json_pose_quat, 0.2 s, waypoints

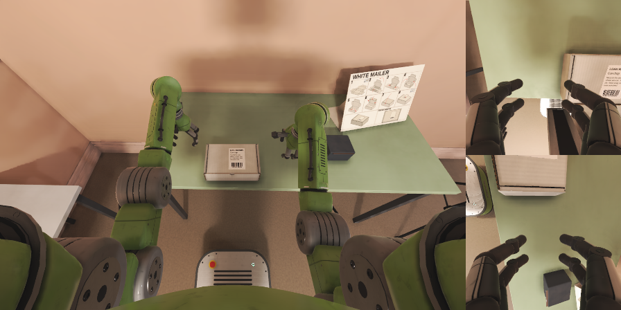R 543 -227 180, 26 0 -97, 97 0 26, 53, tips 19 -34 147, 18 34 146, -18 34 147, -18 -34 147. L 574 204 188, -1 -1 -100, 0 -100 1, 66, tips 19 41 147, 18 -41 147, -18 -41 147, -18 40 146. Base. Head 0 57. Camera 104 0 807, 54 0 -84, 0 -100 0
{"right": {"position": [0.543, -0.227, 0.180], "rotation": [0.093, 0.701, 0.701, 0.093], "gripper": 0.053, "thumb": [0.019, -0.034, 0.147], "index": [0.018, 0.034, 0.146], "middle": [-0.018, 0.034, 0.147], "ring": [-0.018, -0.034, 0.147]}, "left": {"position": [0.574, 0.204, 0.188], "rotation": [0.003, 1.000, -0.001, -0.003], "gripper": 0.066, "thumb": [0.019, 0.041, 0.147], "index": [0.018, -0.041, 0.147], "middle": [-0.018, -0.041, 0.147], "ring": [-0.018, 0.040, 0.146]}, "base": [0.000, 0.000, 0.000], "head": [0.000, 0.999]}

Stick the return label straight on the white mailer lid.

{"done": true}
